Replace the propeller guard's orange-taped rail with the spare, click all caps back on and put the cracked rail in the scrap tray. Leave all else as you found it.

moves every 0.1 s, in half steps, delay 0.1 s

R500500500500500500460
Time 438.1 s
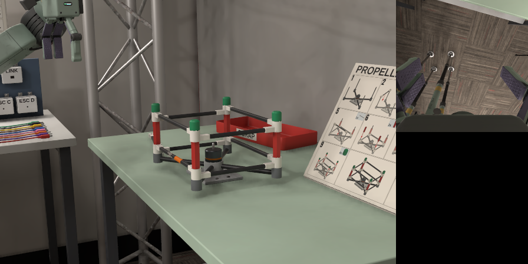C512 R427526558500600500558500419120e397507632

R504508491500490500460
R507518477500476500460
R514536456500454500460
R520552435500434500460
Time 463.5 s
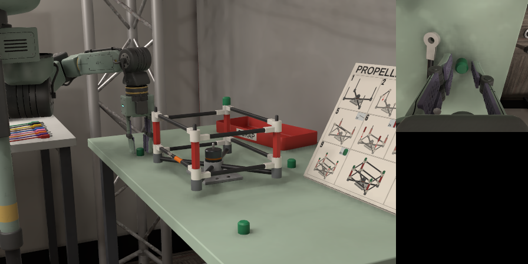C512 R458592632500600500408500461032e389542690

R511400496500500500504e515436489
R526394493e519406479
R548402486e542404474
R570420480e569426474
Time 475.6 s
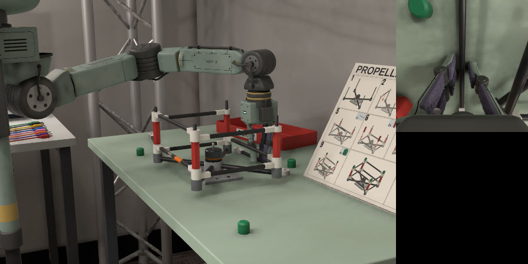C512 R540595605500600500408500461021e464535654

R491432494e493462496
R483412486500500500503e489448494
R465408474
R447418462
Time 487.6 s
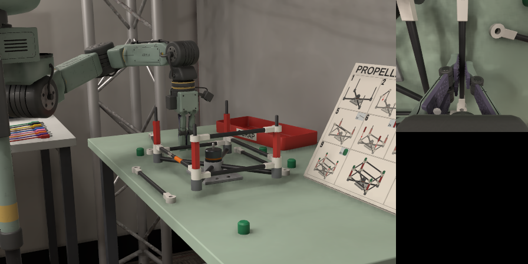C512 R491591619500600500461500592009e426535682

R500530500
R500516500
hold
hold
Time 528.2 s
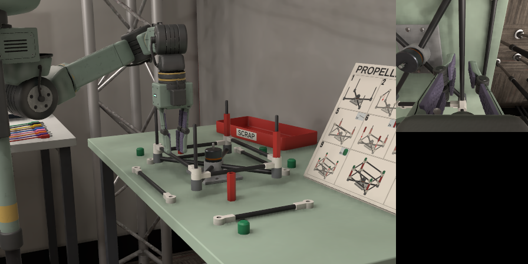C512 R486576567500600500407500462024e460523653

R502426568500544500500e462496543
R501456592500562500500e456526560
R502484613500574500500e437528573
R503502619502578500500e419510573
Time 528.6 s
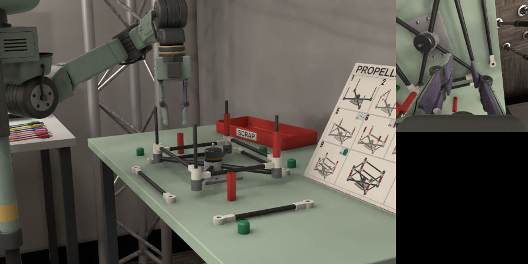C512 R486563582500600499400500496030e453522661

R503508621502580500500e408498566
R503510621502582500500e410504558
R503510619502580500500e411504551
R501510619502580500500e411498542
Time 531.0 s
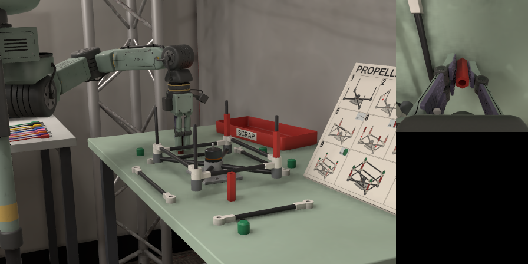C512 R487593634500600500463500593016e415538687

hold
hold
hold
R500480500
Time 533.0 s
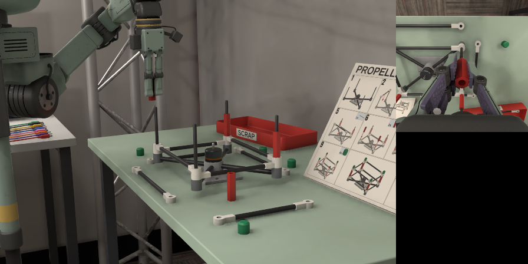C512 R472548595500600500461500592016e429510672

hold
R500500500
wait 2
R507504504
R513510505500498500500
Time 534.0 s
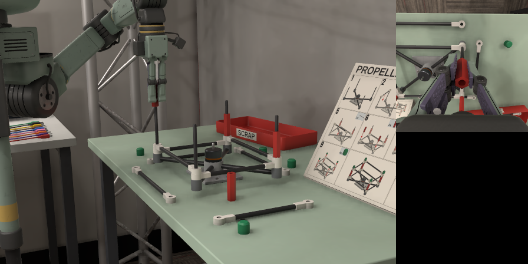C512 R474552596500600500461500592016e430512673

R500510500
hold
hold
hold
R500520500
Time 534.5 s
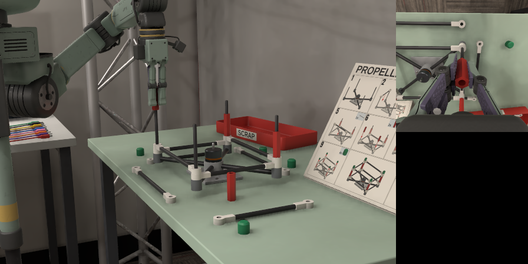C512 R474554596500600500461500592016e431513673

R500544500e499512506
R500562500e500520508
R500568500e504526509
R500568500e506530509
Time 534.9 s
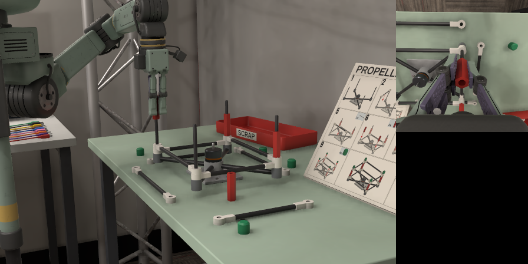C512 R474561596500600500461500592016e431516674

R500562500e504526509
R500546500e503518505
R500532500
R500516500
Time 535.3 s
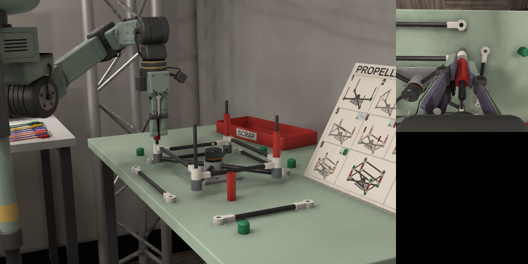C512 R474574596500600500461500592016e432521676

hold
R500500500
hold
R500500500500500500511
hold
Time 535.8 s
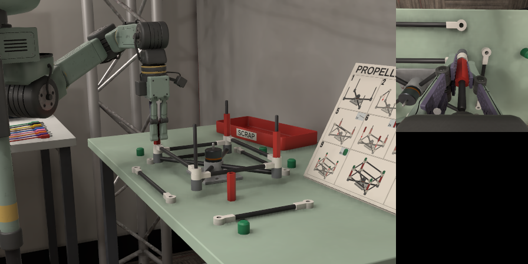C512 R474576596500600500461500592016e432522676

hold
hold
R500496500
R500480500
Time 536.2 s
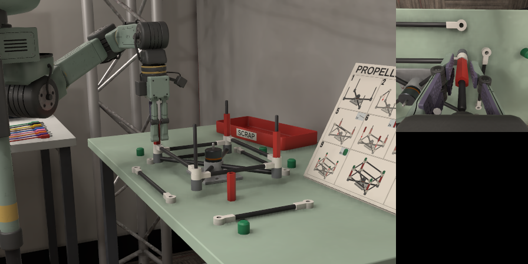C512 R474576596500600500461500592027e432522676

R500456500
R500428500e494468489
R500408500e493458484
R501408496e496456481
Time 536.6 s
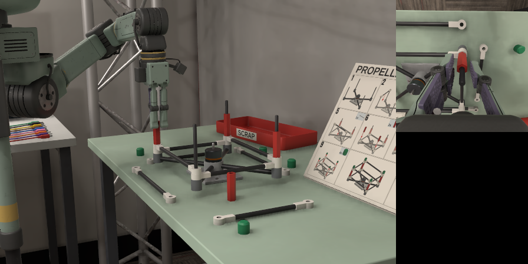C512 R474565596500600500461500592027e431519675

R506424491500498502503e505462478
R518450473502490502500
R530476455502484500500e549482461
R542504435500478500500e572500452
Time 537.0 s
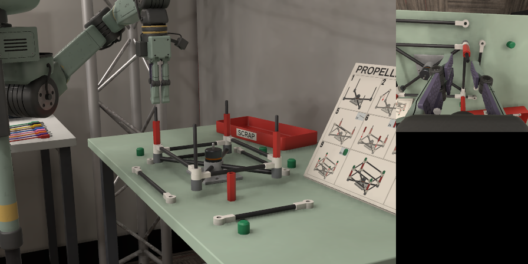C512 R476551592500600500457500590030e432510671

R551524425500474500500e587518447
R554532418500472500500e587516437
R558536410500470498500e583512430
R560536409498470498500e581524425
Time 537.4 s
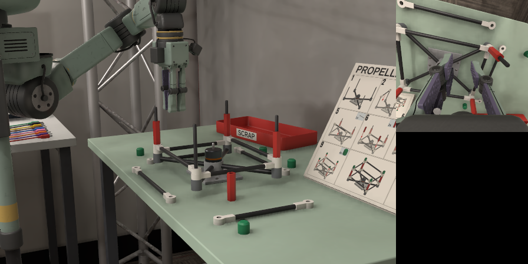C512 R486555577499600501441499581030e449512659

R560538409498468498500e576526422
R562538409498468498500e565516418
R560536411500470498500e551504417
R560536411498470498500e547506412
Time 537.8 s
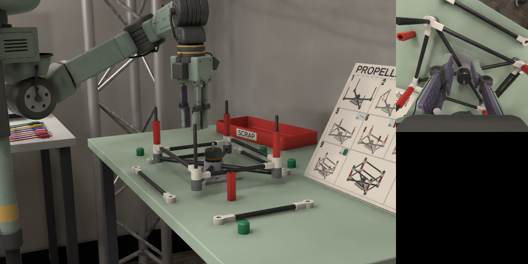C512 R499563558499600501424499566030e464515643

R560538411498470498500e541510413
R559536414498470498500e537514412
R557534416498470498500e533518413
R546528430498476498500e524516427
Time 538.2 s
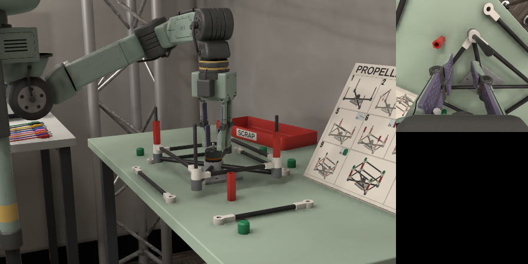C512 R511570540499600501412499548030e473517624

R533524450498482498500e516514446
R521520470498490498500
R513520486498494498500
R505514495
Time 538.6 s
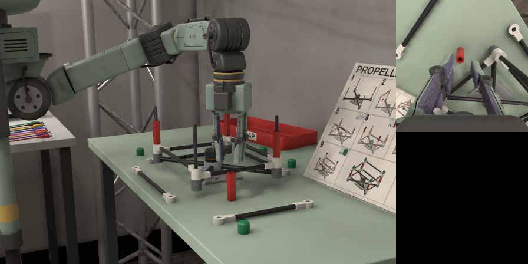C512 R517575530500600500408499538030e477520611

hold
hold
hold
R502520502
R502542502
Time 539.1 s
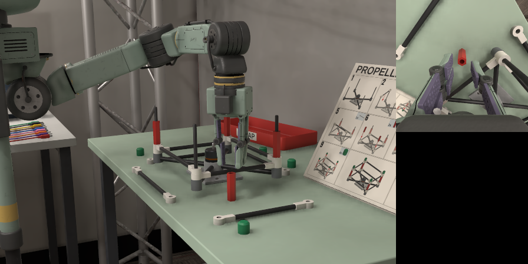C512 R517576530500600500407500537030e478521611

R500560502e507522504
R500562500
R500554500
R500542500500500500470
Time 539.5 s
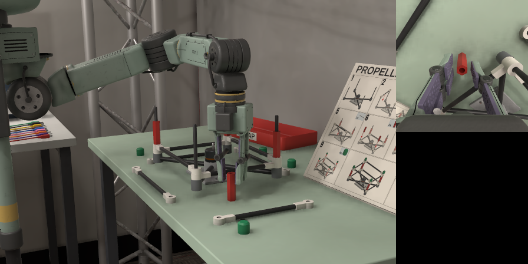C512 R518587530500600500407500537030e479526612

R500524500
R500510500
hold
hold
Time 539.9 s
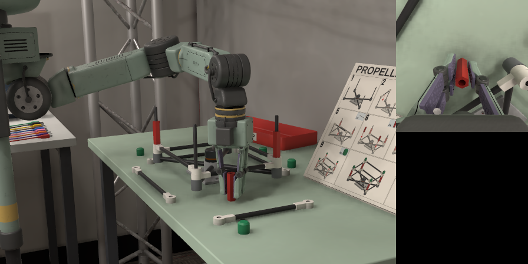C512 R518593530500600500407500537017e480529612

hold
hold
R500478500
R500452500e492472498
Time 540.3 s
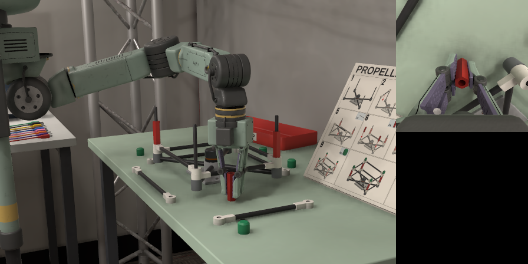C512 R518593530500600500407500537016e480529612

R500418500e489458494
R498398500500502500500e486450489
R496388501500504500500e484450490
R491388502500510500500e484454488
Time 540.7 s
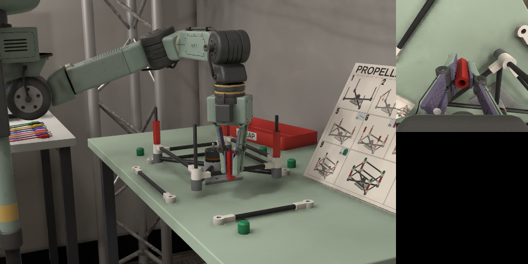C512 R518578530500600500407501538016e478522612

R472394506502530500500e482458498
R450408512502552502500e481462510
R433428516502572502500e484474525
R429448517500580500500e489488532
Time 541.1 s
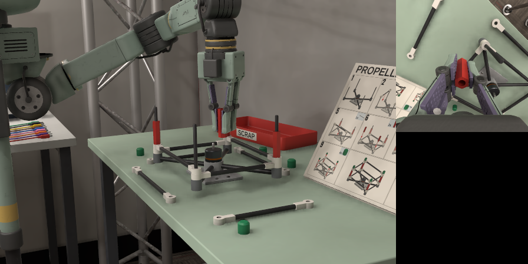C512 R512556532500600500417500556016e474513612

R437468515502570500500e492496527
R450478514502556502500e496500520
R467496509502536502500
R485510503500518502500
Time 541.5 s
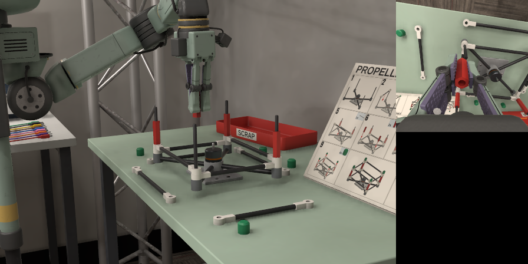C512 R499547535501600500454500589016e472510618

R496512501
hold
hold
hold
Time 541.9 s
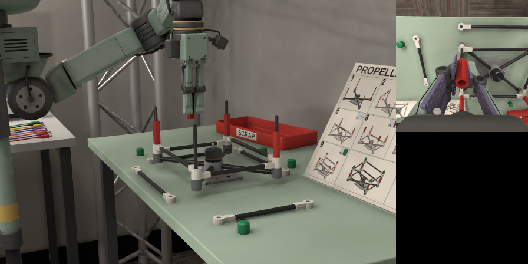C512 R497549535500600500461500592016e472512619

R508510502
R513518505
R511524504
R503522503
R500516500
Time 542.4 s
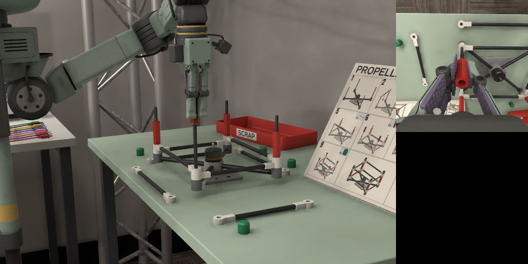C512 R499552536500600500461500592016e473514620

hold
hold
hold
R500520500
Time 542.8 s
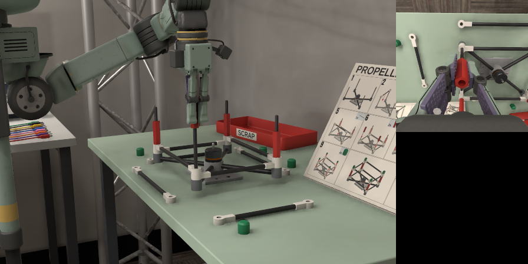C512 R499554536500600500461500592016e473515620

R500542500e504516509
R500562500e506520511
R500570500e508526512
R500568500e508530510
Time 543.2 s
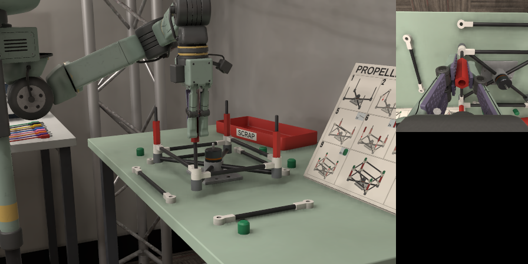C512 R499563536500600500461500592016e474518621

R500562500e509530508
R500548500e507524504
R500532500e503512505
Re502506502
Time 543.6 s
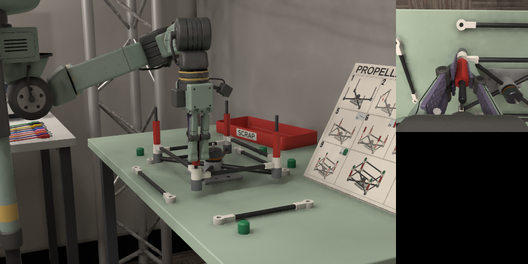C512 R499575536500600500461500592016e476523623

R500504502
R500500500
hold
hold
R500500500500500500511
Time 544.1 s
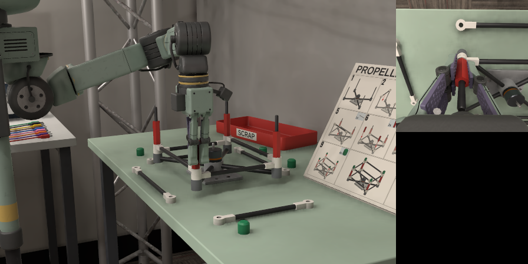C512 R499576536500600500461500592016e476524623

hold
hold
hold
R500492500
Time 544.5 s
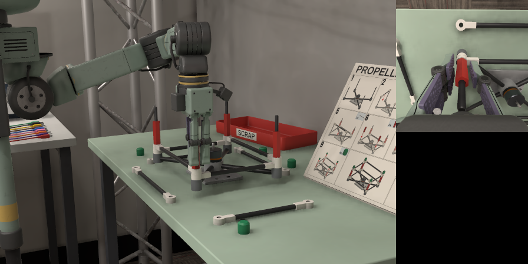C512 R499576536500600500461500592027e476524623

R500472500
R500448500
R500420500e488460489
R500404498e485452484
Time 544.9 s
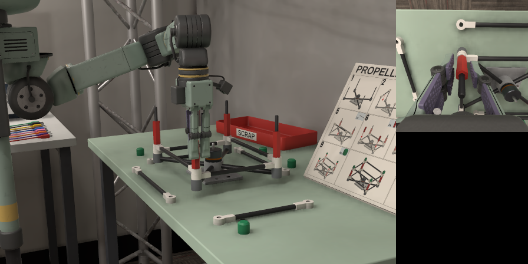C512 R499571536500600500461500592027e476522623

R500406498e485456483
R508430493500500500497e493470476
R523462480e501484465
R538492465
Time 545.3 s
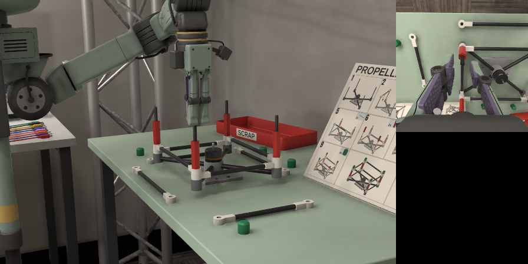C512 R500553536500600500461500592026e473514619

R550524456
R558548449
R563562444e518530436
R568568441
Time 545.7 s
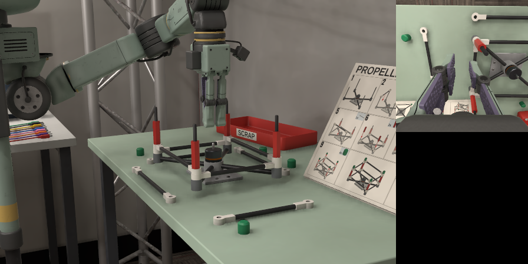C512 R509556527499600500461500592024e476517608

R572568440500500498500
R570570439
R565568442
R556568451e499540426
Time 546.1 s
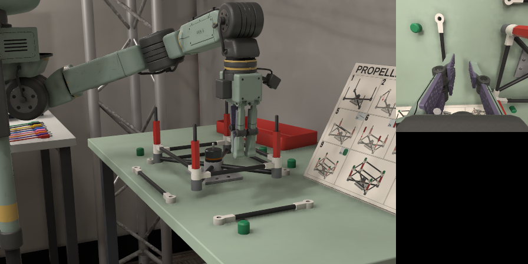C512 R523569515499600500461499592024e479525591

R542574464e499536447
R527574477
R515558489
R505536497
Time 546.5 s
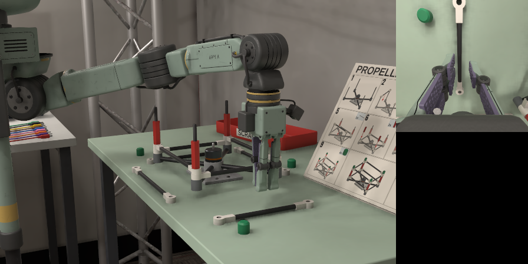C512 R532584507499600500461499592024e479533579

R500516500
hold
hold
hold
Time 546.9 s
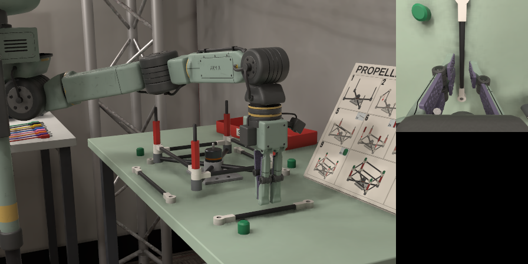C512 R532588507500600500461500592024e480536580

R502516500
R502532500
R502538500
R500530498500500500476
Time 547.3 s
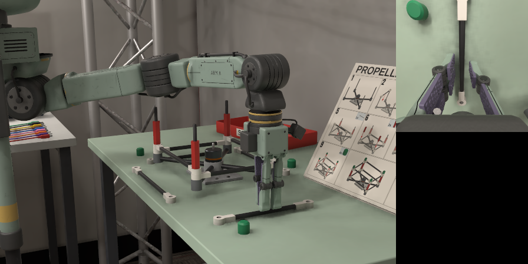C512 R533592507500600500461500592024e480537580

R500518500
R500508500
hold
hold
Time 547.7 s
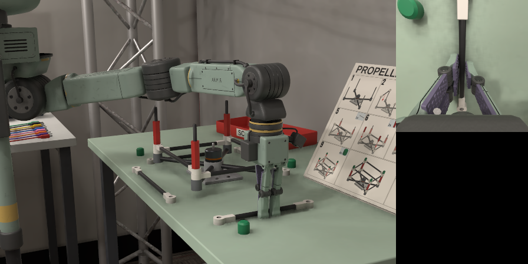C512 R533596507500600500461500592010e480540580

hold
hold
hold
R500480500
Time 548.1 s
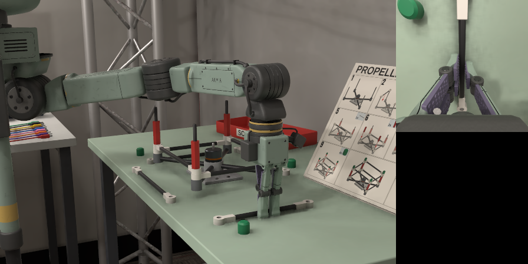C512 R533596507500600500461500592009e480540580

R500456502e494470499
R496426507
R494408519
R490404537
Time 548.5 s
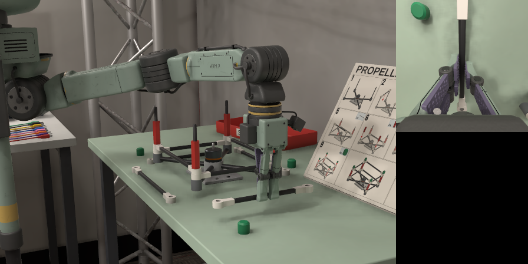C512 R532585508500600500461500592009e480535580

R487408552
R481420570e497452571
R477430581e494454585
R475438589e491460590
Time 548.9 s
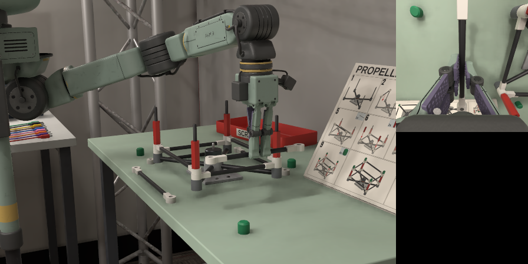C512 R529567520501600500461500592009e479525591

R476440591e487468587
R478446583e484472576
R479450577e481474568
R483462560
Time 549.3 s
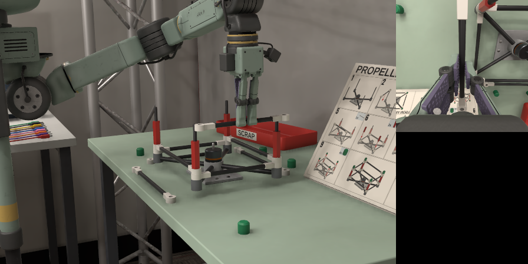C512 R524555537501600500461500592009e477518609

R487474542
R493494525
R497508514
hold
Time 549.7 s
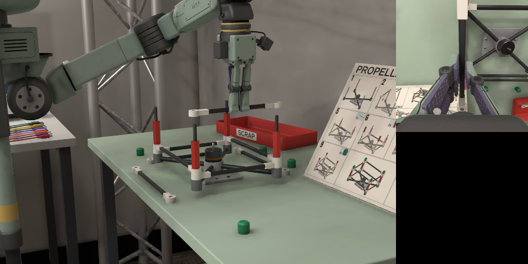C512 R522551545500600500461500592009e474515617

hold
hold
hold
R502512500
R502522500500502500500
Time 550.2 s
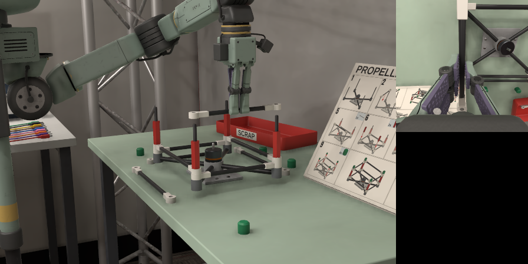C512 R522552546500600500461500592009e474516618

R502526500
R500522500
hold
hold
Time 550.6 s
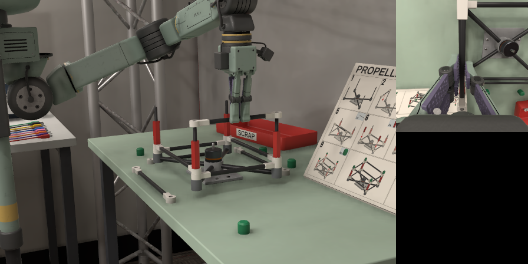C512 R522557546500600500462500592009e475518619

R500500500
hold
R500504500
R500518500e499502506
R500534500e500508510
